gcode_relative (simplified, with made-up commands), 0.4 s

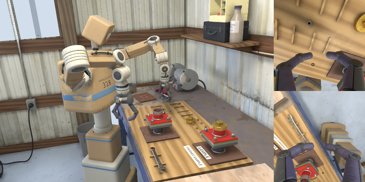R 301 -303 242, 0 1 -100, -100 0 0, 24, tips 0 -21 130, 0 20 130. L 373 259 134, -1 0 -100, 78 -63 -1, 31, tips 0 24 130, 0 -24 131. Base. Camera 713 -1279 740, -32 89 -32, 95 31 -7

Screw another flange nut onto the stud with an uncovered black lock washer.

T1 G91 G1 X-0.1 Y0.3 Z0.1 A0.0 B0.0 C0.0 S24.5
T2 G91 G1 X23.4 Y93.8 Z-32.8 A0.0 B-0.4 C27.2 S31.2
